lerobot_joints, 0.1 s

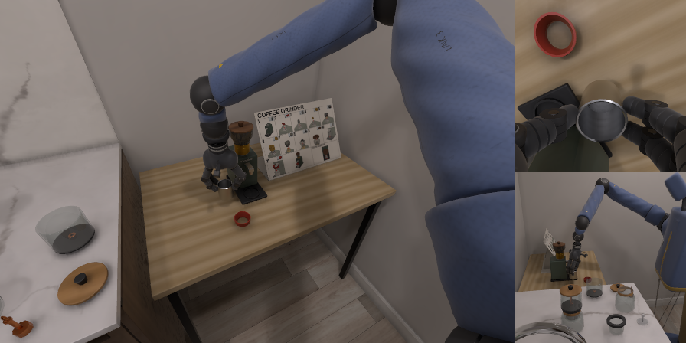R joints 121 22 -127 111 -60 8 105, 759 -99 108, 17 -6 -98, 37 93 1, 47, tips 0 -35 177, 15 34 178, -15 35 178. Torso joints 565. Base. Head -17 37. Camera 140 -30 634, 76 -24 -61, -30 -96 0
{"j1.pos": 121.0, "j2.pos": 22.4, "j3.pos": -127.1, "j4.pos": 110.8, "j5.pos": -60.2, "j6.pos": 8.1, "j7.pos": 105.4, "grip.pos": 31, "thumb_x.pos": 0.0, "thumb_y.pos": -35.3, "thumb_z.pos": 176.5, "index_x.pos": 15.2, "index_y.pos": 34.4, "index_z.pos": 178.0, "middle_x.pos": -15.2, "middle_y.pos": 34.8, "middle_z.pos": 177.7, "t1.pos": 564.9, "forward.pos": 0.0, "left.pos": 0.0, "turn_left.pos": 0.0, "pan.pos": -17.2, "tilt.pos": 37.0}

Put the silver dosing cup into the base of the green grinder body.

{"j1.pos": 123.9, "j2.pos": 27.8, "j3.pos": -129.0, "j4.pos": 117.7, "j5.pos": -58.5, "j6.pos": 6.8, "j7.pos": 94.1, "grip.pos": 21, "thumb_x.pos": 0.0, "thumb_y.pos": -25.3, "thumb_z.pos": 174.4, "index_x.pos": 15.2, "index_y.pos": 27.6, "index_z.pos": 176.5, "middle_x.pos": -15.2, "middle_y.pos": 27.1, "middle_z.pos": 176.0, "t1.pos": 564.2, "forward.pos": 0.0, "left.pos": 0.0, "turn_left.pos": 0.0, "pan.pos": -17.1, "tilt.pos": 37.0}
